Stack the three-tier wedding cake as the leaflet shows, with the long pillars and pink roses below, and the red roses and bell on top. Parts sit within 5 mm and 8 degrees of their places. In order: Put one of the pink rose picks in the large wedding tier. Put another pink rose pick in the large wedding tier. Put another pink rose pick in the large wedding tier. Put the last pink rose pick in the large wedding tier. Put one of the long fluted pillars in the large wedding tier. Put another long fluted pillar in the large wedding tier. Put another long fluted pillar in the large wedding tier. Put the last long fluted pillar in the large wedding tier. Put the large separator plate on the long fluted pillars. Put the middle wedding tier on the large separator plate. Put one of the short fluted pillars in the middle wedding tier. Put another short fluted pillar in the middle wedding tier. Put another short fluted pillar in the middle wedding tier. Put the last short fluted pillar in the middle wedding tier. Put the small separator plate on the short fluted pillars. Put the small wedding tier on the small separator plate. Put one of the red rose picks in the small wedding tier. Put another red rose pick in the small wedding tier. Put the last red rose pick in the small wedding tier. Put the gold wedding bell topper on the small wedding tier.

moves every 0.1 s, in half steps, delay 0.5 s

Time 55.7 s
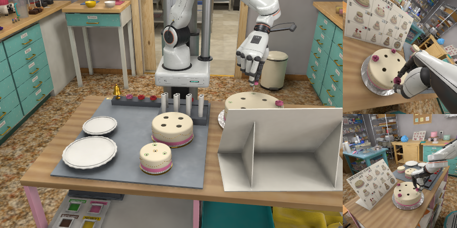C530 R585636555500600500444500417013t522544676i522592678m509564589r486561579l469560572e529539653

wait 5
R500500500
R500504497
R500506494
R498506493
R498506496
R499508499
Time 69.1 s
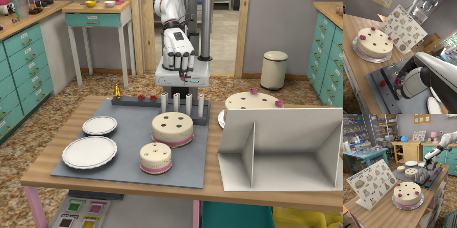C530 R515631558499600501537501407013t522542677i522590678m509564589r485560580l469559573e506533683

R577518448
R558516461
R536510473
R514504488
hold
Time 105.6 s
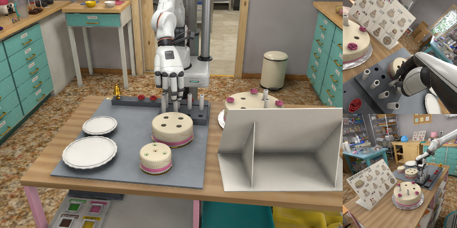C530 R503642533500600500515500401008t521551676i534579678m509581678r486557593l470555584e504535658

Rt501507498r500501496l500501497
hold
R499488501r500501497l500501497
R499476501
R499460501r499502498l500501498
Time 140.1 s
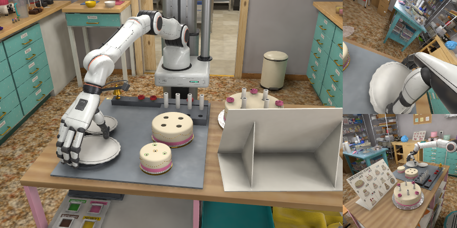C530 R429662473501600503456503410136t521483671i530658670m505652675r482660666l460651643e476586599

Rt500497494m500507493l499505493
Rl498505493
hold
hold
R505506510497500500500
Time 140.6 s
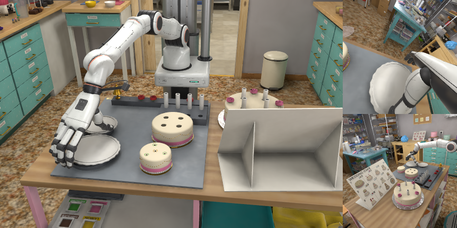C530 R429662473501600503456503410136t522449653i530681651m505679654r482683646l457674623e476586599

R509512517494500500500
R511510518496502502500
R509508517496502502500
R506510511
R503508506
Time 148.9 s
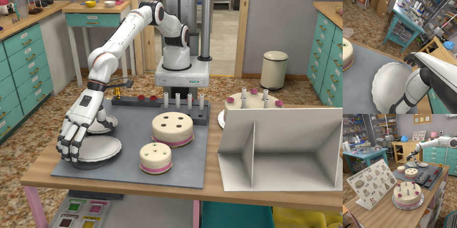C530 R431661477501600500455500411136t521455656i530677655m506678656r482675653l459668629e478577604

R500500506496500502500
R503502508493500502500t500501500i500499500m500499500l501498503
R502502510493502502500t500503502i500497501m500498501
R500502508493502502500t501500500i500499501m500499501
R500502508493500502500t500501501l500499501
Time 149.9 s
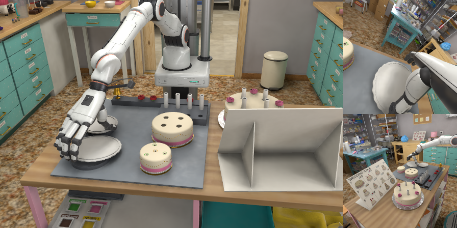C530 R431662478499600495454495411136t521456655i530677655m506678656r482678651l458674623e479573606

R500508503
R500508503
R501508501
R501506501
hold
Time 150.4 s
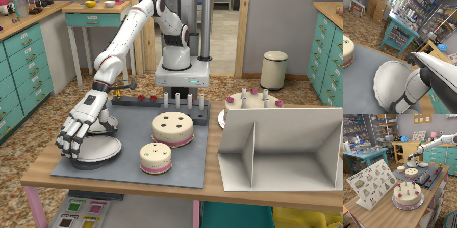C530 R431664479498599489453489412136t521456655i530677655m506677656r482678651l458673624e479569609

hold
hold
hold
hold
R500496503
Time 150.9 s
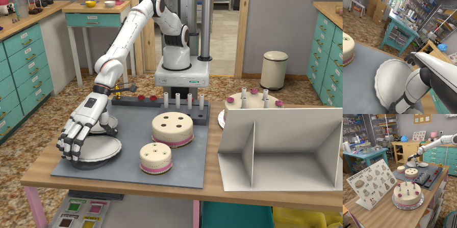C530 R431666479498599488454489412136t521456655i530677655m506677656r482678651l458673624e479569608

Rt500501503i500497503m500498503r500498503l501499501
Rt500504506i500495505m500495505r500495505l501497503
Rt500505506i500495505m500495505r500495505
Rt500504504i500494505m500494505r500494505l501498503
Ri500494505m500495505r500495505
Rt500502501i500499501m500498502r500495504l501498502
Ri500500499m500500499r500494504l501497503
Rt500502500r500494504l501497503
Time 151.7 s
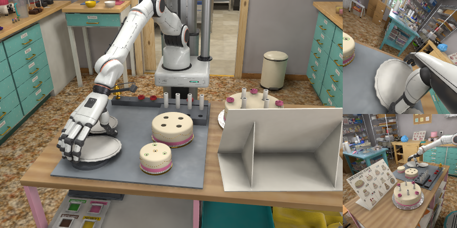C530 R431666480498599488454489412136t521459659i530674659m506674660r482675655l458671626e479569608

Rr500495504
Rr500501500l500496503
Rt500500501r500501499l500496504
hold
Rl500498502
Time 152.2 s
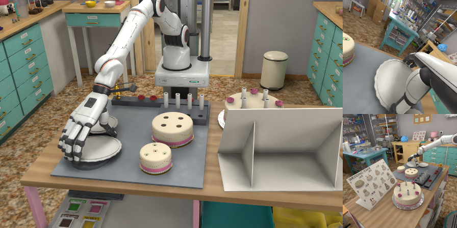C530 R431666479498599488454489412136t521463662i530671661m506672663r482666662l460668630e479569608

Rt500500499l500495504
Rt500502500l500494504
Rt500504502
Rt501505503l500497503
Rl500496503
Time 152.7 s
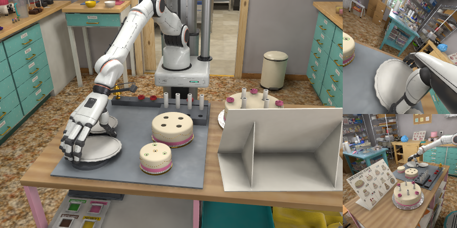C530 R431666479498599488454489412136t521464664i530672661m506672662r482666662l460663634e479569608

Rt500501500i500498501l500506495
Rt500504501i500496502m500497501
Rt500507503i500494503m500496501r500499500l500508494
hold
Rt500508504m500496502
Rt500508503l500499501
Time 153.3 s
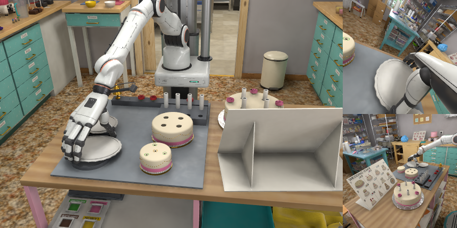C530 R431666480498599488454489412136t521467665i530672661m506672662r482666662l460655640e479569608

hold
hold
hold
hold
hold
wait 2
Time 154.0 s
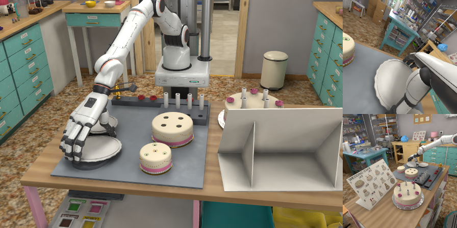C530 R431666480498599488454489412136t521468665i530671661m506671663r482666662l460662635e479569608

R500498503
hold
R500496503
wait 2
R501494501
Rt499506503r501499501
R500492503
hold
R500494503i499496502r500499500
Rt500502500i499500500m501499500
Rt501500500r499500500
Rt501502500m500499500
Rt501503502i500499501m500498501
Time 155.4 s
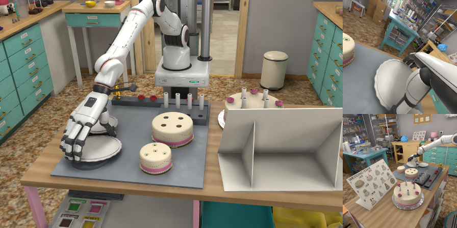C530 R431665480498599488454489412136t521468665i530670662m506671663r483665663l460662635e479569609

Rt500505502i500498501l500499501
R500498500503500500500t500505502i500497501m500497501
Ri500497501m500497501
R500498500504500498500
R501498501507500498500t500505502
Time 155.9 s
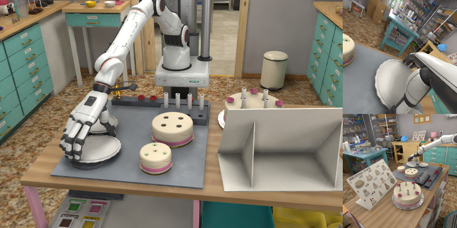C530 R431665480498599488453488412136t521471666i529668662m506670663r482665663l460662635e479569609

R501498501507500498500
R501500501506500500500t500504502i500498502
R500500500506500500500t500503501
R500498500507500498500t500502501
Rt500502501i500498501m500498502l500499501
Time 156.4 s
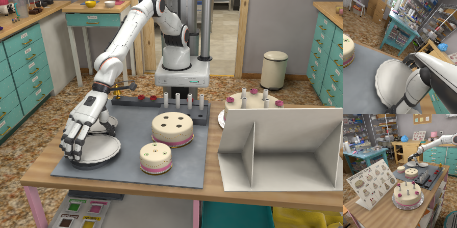C530 R431664480499600490453491412136t521472666i530667663m506669664r482665663l460661636e479569608

R501502501504500498500t500501501i500499501
R500502500t500499500m500499501
R500502497
R498502496i501500500
R498504493i500501500
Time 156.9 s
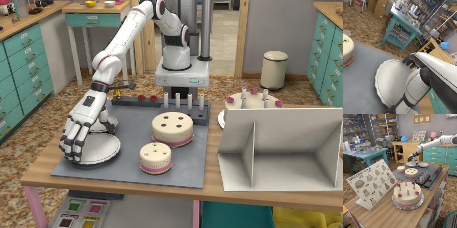C530 R431663479499600495453495412136t521472667i530667664m506669664r482665663l460661636e479572607

R498502490t500499500
R500502492
R498502493m500499501r500501500
R497500492l500499501
R498500490
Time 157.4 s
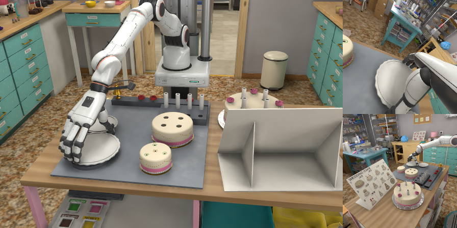C530 R431663478499600496453496412136t521470666i530667664m506668665r482665663l460660637e479573606

R500500492r500499500
R500500492
R498498493
R498498496r500501500
hold
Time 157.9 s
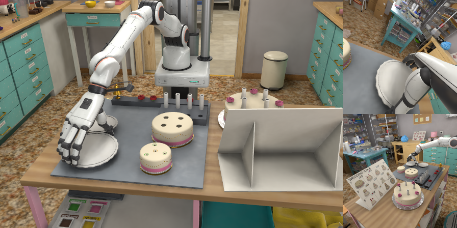C530 R430664475499600497453497412136t521469666i530668664m506668665r482666663l460660637e478577604

hold
Rr500499500
hold
R501496501
hold
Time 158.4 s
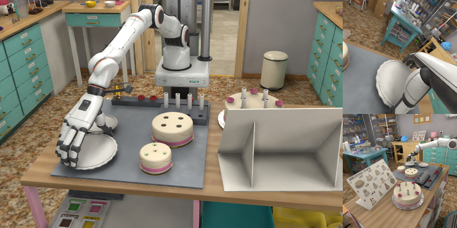C530 R430664473499600497453497412136t521469666i530668664m506668665r482665663l460659637e477580602

R500496503t500499499m500501500r500502499l500502498
R500494503t496497498i500500499r500504498l500505496
Rt499491496i500505496m500505496r500509493l500507494
Rt501496498i500501499m500501499r500504497l500506495
Rt502493496i500506495m500505495r500507494l498509491
Rt501493491i500506493m500507493r500507493l498509491
Rl498506494
Rl499505495
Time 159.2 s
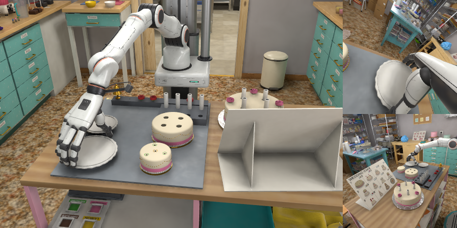C530 R430663473499600497453497412136t519467665i530668664m506669665r482667661l460661636e477580602

hold
Ri500501500
hold
hold
hold
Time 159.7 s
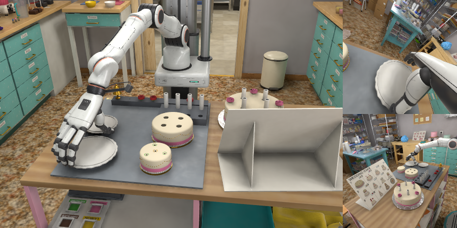C530 R430663473500600497453497412136t521455655i530676655m506678656r482678651l458672626e477580602

hold
R499498501503500500500
hold
R500500500503498500500
R500500500503498500500
R499502501504498498500
R499502501
R499500501501500499500
R500502500503500500500
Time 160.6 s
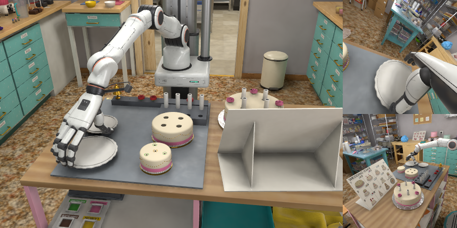C530 R429663473500600498453499412136t521455654i530678655m505678656r482679651l458672625e477581601

R500506500
R501506501
hold
hold
hold
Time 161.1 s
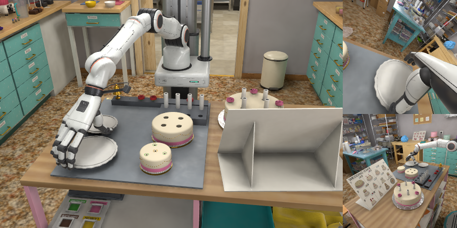C530 R429664473501600501455501411136t521455654i530678655m505678656r482679651l458672625e476584600

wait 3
R502498504t501502503i500497503m500497503r500497503l501496504
Rt501504507i500495505m500495505r500495505l502494506
Rt500504506i500495505m500495505r500495505l501494506
Rt500504505i500494505m500495505r500495505l500493506
Rt500503502i500499501m500495505r500494505l500493506
Ri500500499m500494504r500494505l500494505
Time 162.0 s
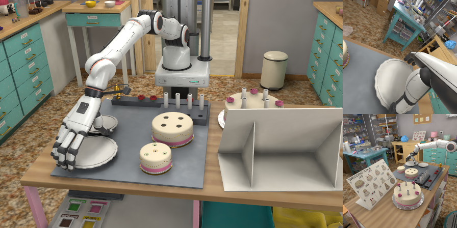C530 R429665473501600502455502411136t521455654i530678655m505678656r482679651l458672625e476586599

Rt500502500m500494504r500494504l500494504
Rt500502500m500499500r500495504l500490507
Rt500501500r500498502l499500500
Rt500501501i500498501m500499500l500510492
Rt500502502i500497502m500496502l500512491
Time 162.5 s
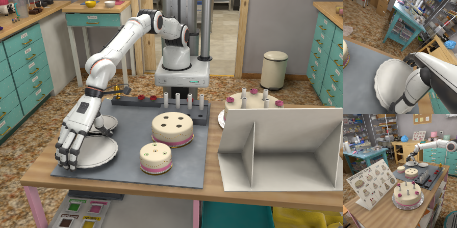C530 R429665473501600502455502411136t522461662i530671661m506671663r482671658l461658638e476585600

Rt500505503i500496502m500495502
hold
Rt500508503i500494504m500492504r500497502l500497502
hold
Rl500498502
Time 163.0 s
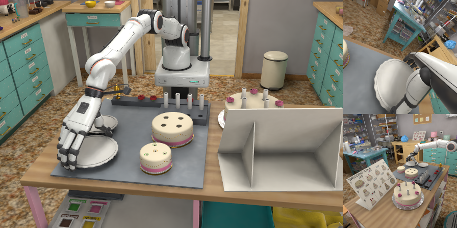C530 R429665473501600502455502411136t522464663i530672660m506669665r482665663l460655641e476585599

Ri500496502
Rt499509504
Rr500498501
hold
Rt498507502r501497501
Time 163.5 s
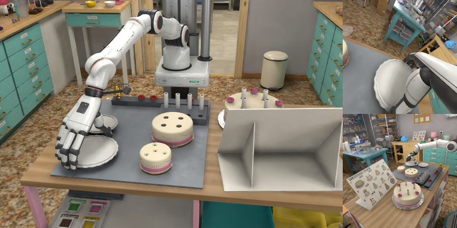C530 R429665473500600502455502411136t522465664i530668663m505667667r482663665l460659637e476585599

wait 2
R500498500t497506502m501492502
hold
R501496501
Rt496505502r500496502
R500494503
hold
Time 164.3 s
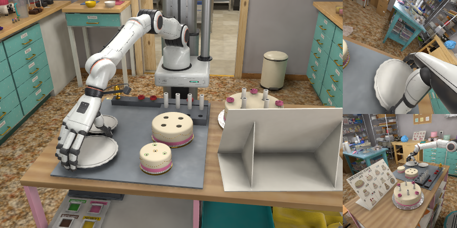C530 R429665473501600502455502411136t523467665i530670662m505668667r482663665l460659638e476585600

R500492503
hold
R501494501
hold
hold
hold
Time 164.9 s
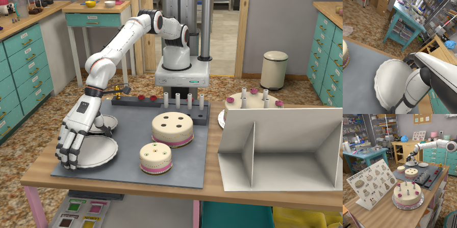C530 R429665473501600502455502411136t521467665i530669662m506668667r482663665l460659638e476585600

R500494503
hold
R501494501
R501494501
hold
R500494503t499504501i499495503r501496501
R500494503
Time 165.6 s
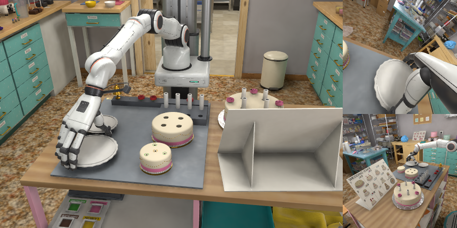C530 R429664473500600502455502411136t521467665i530669662m506668667r482663665l460659638e476585600

R500494503
R501494501
Rt497504501r501495502
R501496501
hold
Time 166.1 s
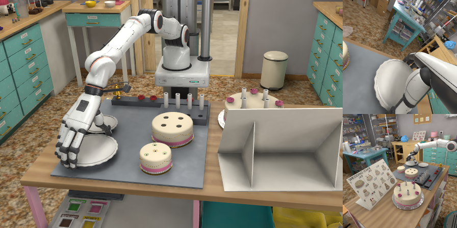C530 R429663473500600502455502411136t522467665i530669663m506668667r482663665l460659638e476585600

R500496503
hold
Rt495504501m501492502
hold
R501490501
R503482503
R509476505
R517476508
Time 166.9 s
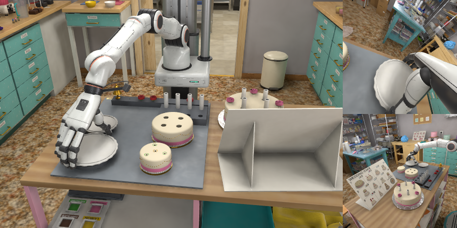C530 R429662473501600502455502411136t523467665i530670663m506668667r482663665l460659638e476585600

R526478510
R535478515
R542478519
R549474520
R560472523
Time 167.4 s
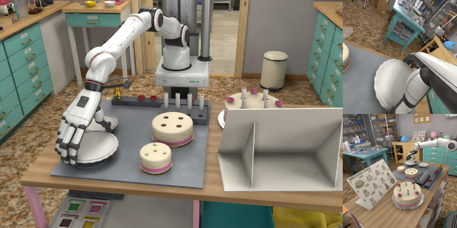C530 R430659474501600502455502411136t522468665i530670663m506668667r482663665l460659638e477583600

R566470525
R574466529
R581462533
R591460534t498503501i499495502
R594460534503502500500
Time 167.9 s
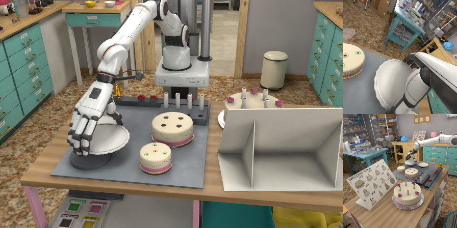C530 R441654478500600501454502411136t522468665i530670663m506668667r482663665l460659638e482572605

R597464537
R598466538
R599470539501500499500
R601472538
R601476538
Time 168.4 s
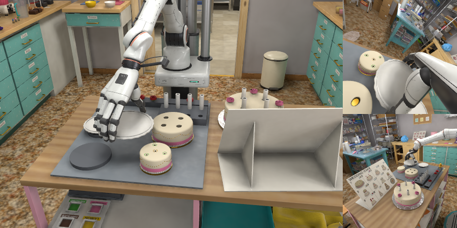C530 R463644486500600501454501411136t522467665i530670663m506668667r482663665l460659638e493558615

R601480538
R602484539504502498500
R602488539
R602490539
R602490539
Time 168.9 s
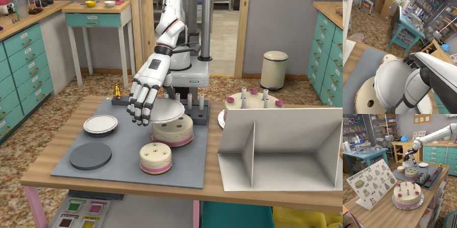C530 R491636496500600500453500412136t522467665i530669663m506668667r482663665l460659638e503547626

R602490539501500499500
R602492539
R602490539
R601490538503500500500
R597490537
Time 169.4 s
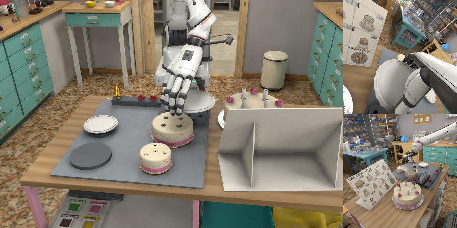C530 R519633506500600501452501412136t522467665i530669663m506668667r482663665l460659638e512543635

R595492535501500499500
R585492534
R576492532
R569492528501500499500
R562492524
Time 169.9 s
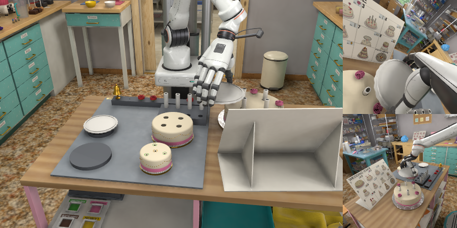C530 R547631516500600501451501413136t522467665i530669663m506668667r482663665l460659638e519542640

R552494520
R545496519501500499500
R536502517
R527506512501500499500
R517516508
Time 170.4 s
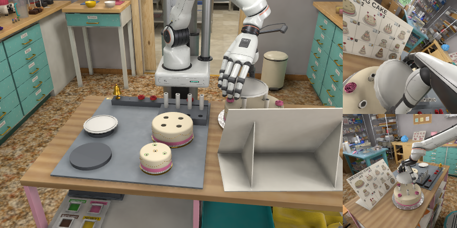C530 R569630525500600501451501413136t522467665i530669663m506668667r482663665l460659638e527543641

R512520508
R505518507
R499512504
R499506501
R499500501t496504501i500496502m501493502
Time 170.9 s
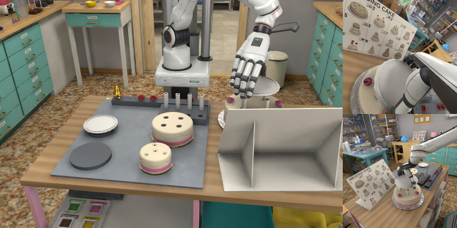C530 R580631528500600502450502413136t522467665i530669663m506668667r482663665l460659638e531544640

hold
hold
hold
hold
R494496503
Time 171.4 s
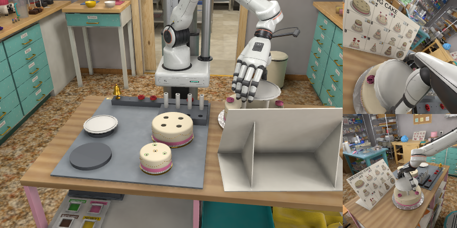C530 R582635529500600502450502413136t522467665i530669663m506668667r482663665l460659638e533545639

hold
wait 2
Rt498504502i499496502
hold
hold
R499500501
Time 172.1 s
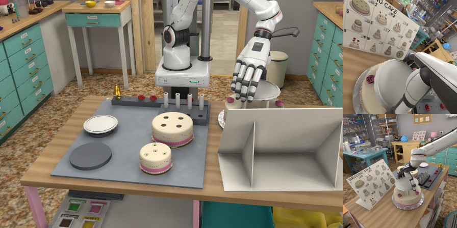C530 R581635529500600502450502413136t521468665i530670663m506668667r482663665l460659638e532545639

R497504500500502500500
R497508500
R499508501499502499500
R499508501
R499508501
R499508501
R497508503t499505501m500493501
R497508503
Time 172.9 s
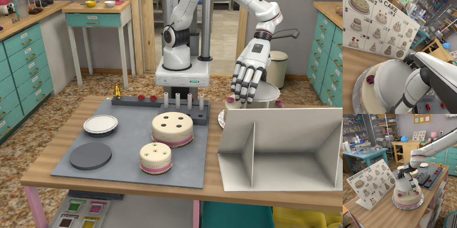C530 R581637529500600502450502414136t521467665i530669663m506668667r482663665l460659638e533545639

R497508503
R499504501
R499496501
hold
hold
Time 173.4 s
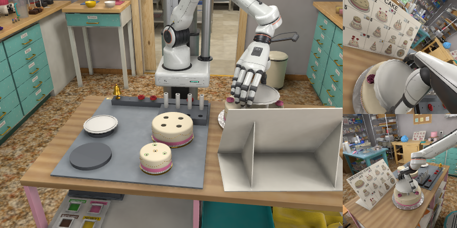C530 R581640529501600502449502414136t523467665i530670663m506668667r482663665l460659638e533546638

hold
hold
Rt496504501m501492502
Rt497502501i500498501m500495502r500497501
Rt500501500i500499500m500499500r500499500
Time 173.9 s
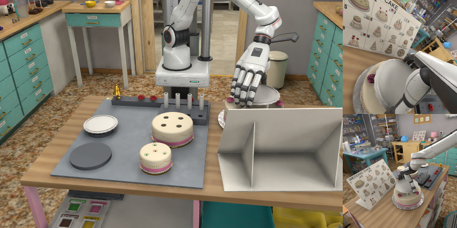C530 R581640529501600502449502414136t523468665i530670663m506668667r482663665l460659638e533546638

Rt500499499i500501499m500501499r500501499l500501499
Rt499498499i500501499m500501499r500501499l500502498
Rt499497498i500502498m500502498r500502498l500503497
Rt500497498i500503497m500502497r500503498l500505496
Rt500491494i500507493m500507492r501508493l499510491
Rt500489490i500509490m500509489r501511489l497515486
Rt501492492i500506494m500507492l497510490
Ri500501499r500509492
Rt500499499l498505494
